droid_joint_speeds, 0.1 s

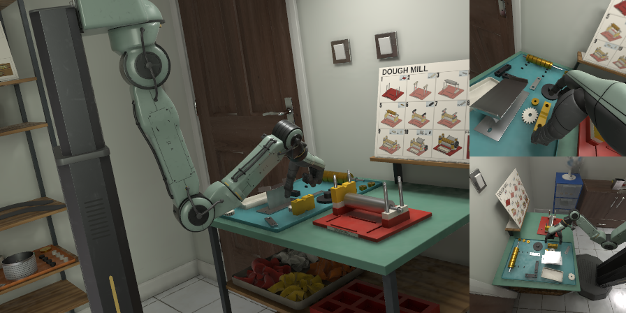R joints 2 3 120 29 -90 -3, 530 126 846, -11 36 -93, 95 30 0, 66, tips 20 -2 149, 19 114 150, 8 52 89, -13 49 79. Torso joints 590. Base. Camera -165 -1314 1300, 31 93 -20, 92 -35 -16

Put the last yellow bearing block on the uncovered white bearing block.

[0.00, -0.01, 0.00, 0.00, 0.01, 0.00, 0.43, 0.000, 0.000, 0.000, 0.000, 0.000, 0.000, 0.000, 0.000, 0.000, 0.000, 0.000, 0.000, 0.000, 0.000, 0.000, 0.00]
